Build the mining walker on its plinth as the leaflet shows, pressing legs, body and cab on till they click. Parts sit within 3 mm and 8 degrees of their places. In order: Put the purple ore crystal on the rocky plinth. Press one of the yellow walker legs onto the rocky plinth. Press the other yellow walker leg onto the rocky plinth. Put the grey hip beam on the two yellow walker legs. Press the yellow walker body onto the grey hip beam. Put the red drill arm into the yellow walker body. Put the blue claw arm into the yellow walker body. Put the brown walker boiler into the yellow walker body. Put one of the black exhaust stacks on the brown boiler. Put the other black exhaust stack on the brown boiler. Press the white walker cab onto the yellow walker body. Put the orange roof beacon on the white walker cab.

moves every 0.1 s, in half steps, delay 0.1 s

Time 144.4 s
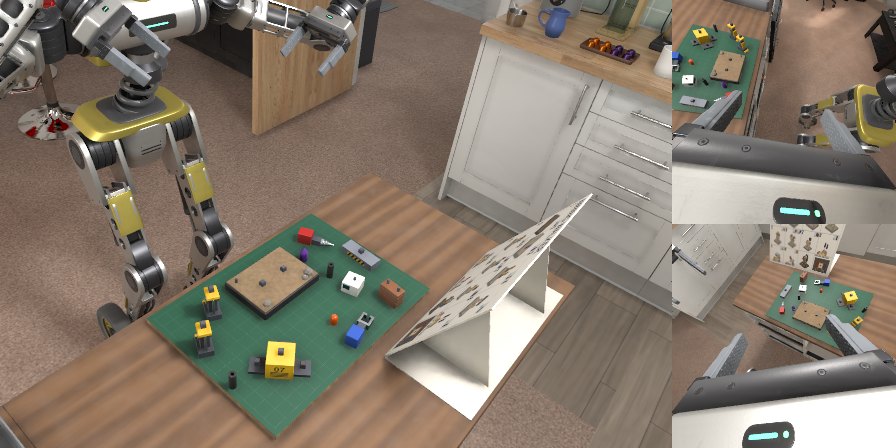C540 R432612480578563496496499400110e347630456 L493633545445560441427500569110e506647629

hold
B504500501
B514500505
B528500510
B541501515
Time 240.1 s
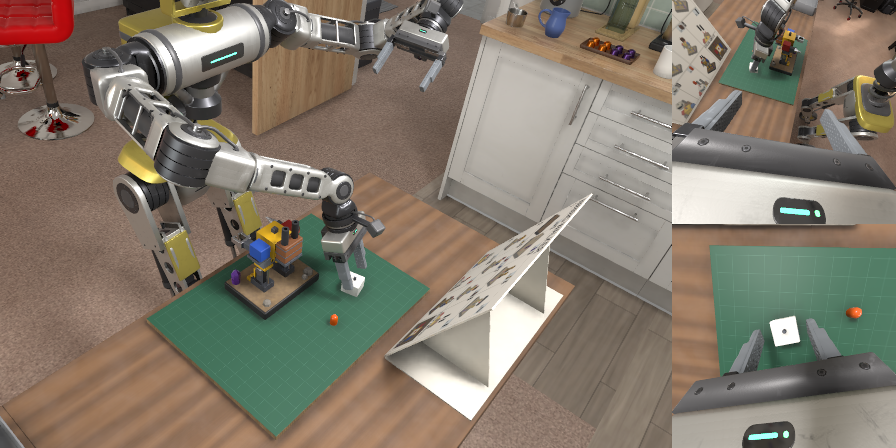C540 R530706451531594486458500409060e454624431 L547633535454560434418500558110e536644615

R500520500
R498510500
hold
R500500500
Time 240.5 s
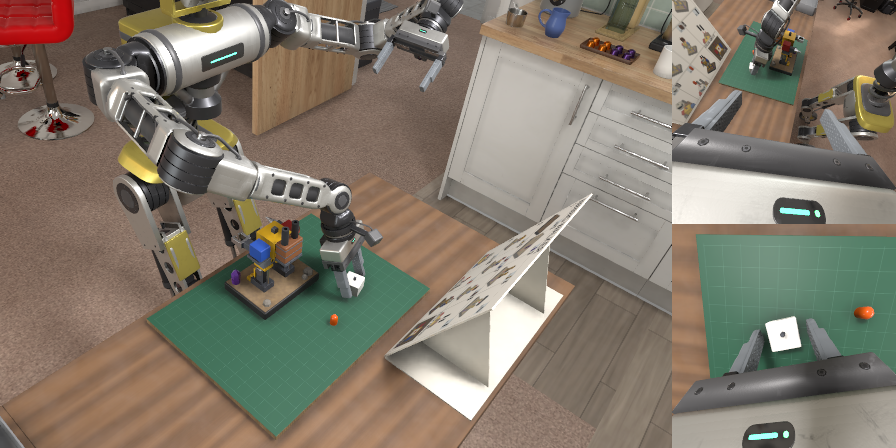C540 R530711451531594486458500409060e454627432 L547633535454560434418500558110e536644615

hold
hold
R500500500500500500460
R500500500500500500460
R500500500500500500460
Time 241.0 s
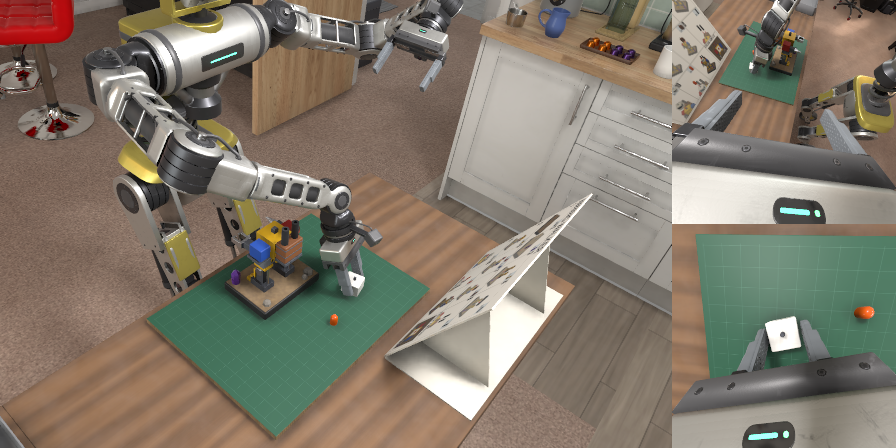C540 R530711451531594486458500409037e454627432 L547633535454560434418500558110e536644615

R500500500500500500490
R500488500500500500490
R500470500500500500490
R500446500
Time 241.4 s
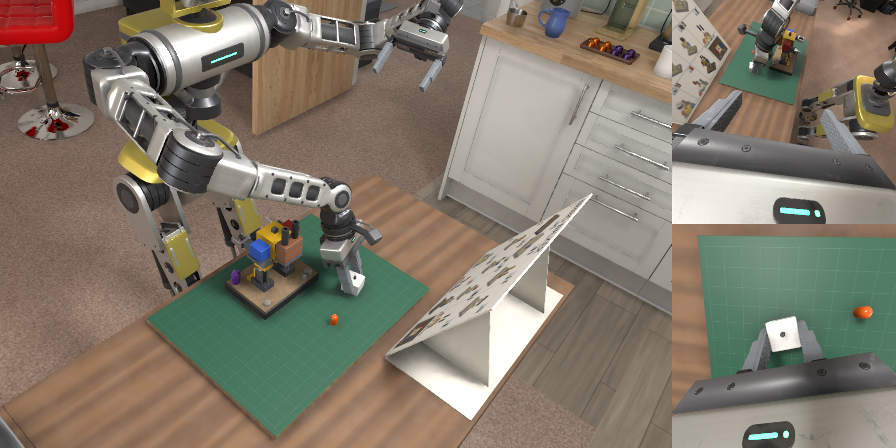C540 R530710451531594486458500409037e454627431 L547633535454560434418500558110e536644615

R498426500e488454492
R496410500e484444492
R494402500500502500500e482442494
R486400500500504500500
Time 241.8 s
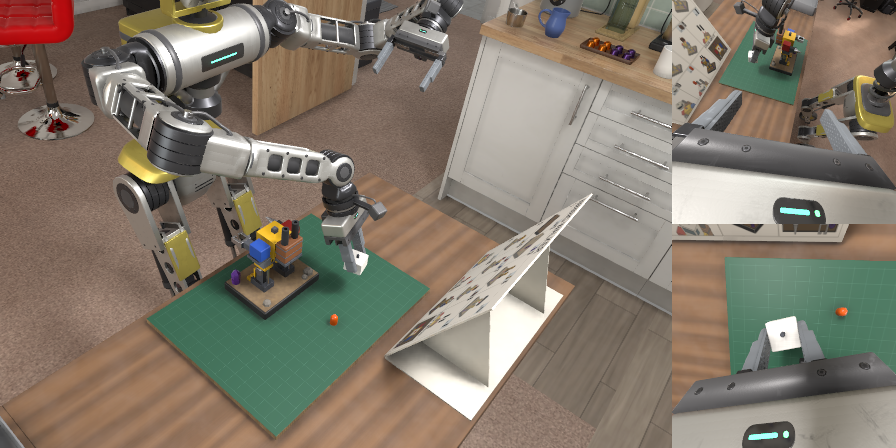C540 R529693451531594486458500409037e452618430 L547633535454560434418500558110e536644615

R478400500500504500500
R466404500500506502500
R452410500500508502500
R436422500500512500500
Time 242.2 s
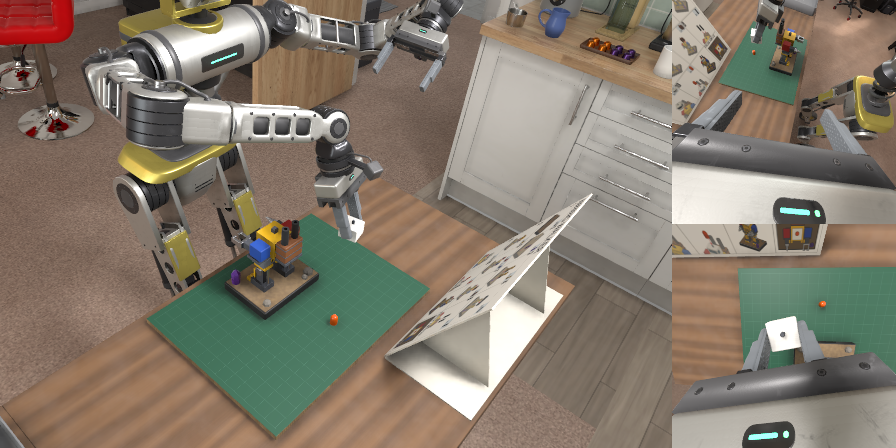C540 R523671451530594484454500411037e445606428 L547633535454559434418500558110e536645615

R424434500500514500500
R414448500500516500500
R404462498500518502500e424472484
R404486498502518502500e428484486
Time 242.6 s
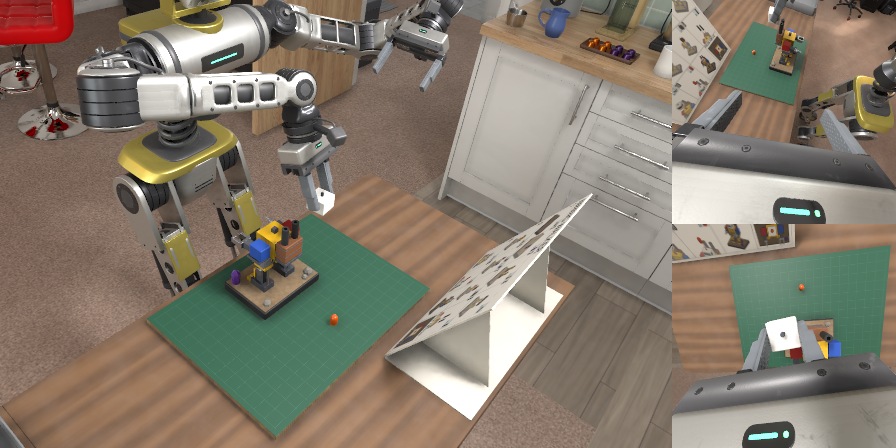C540 R506657451529594481445500417037e431598424 L547633535454559434418500558110e536645615

R410514500500516502500
R430538500500514502500
R460554498
R484556500
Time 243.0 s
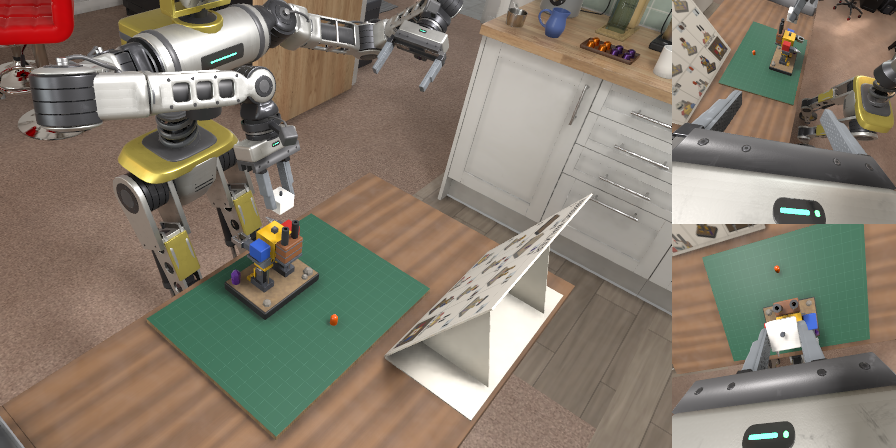C540 R489661451526594478436500423037e418597421 L547633535454559434418500558110e536645615

R496542500500500500500
R500526500
R500512500
R500504500
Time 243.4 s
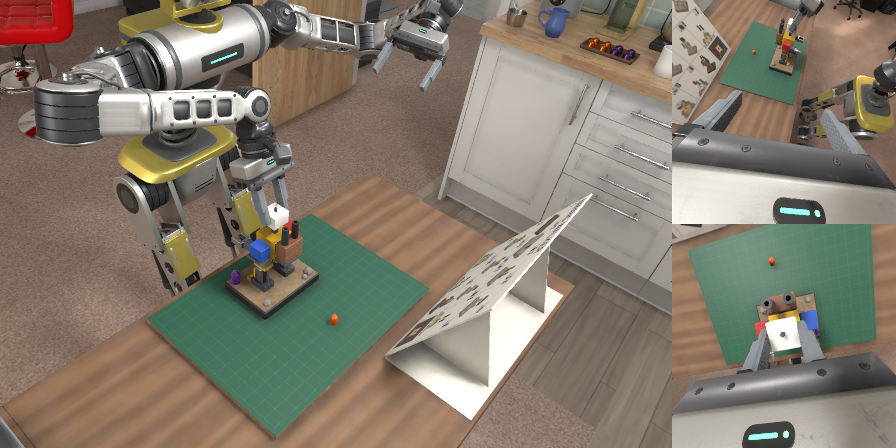C540 R487669451526594478436500423037e418602419 L547633535454560434418500558110e536645615

hold
hold
R500506500
R500512500500502500500
R500512500
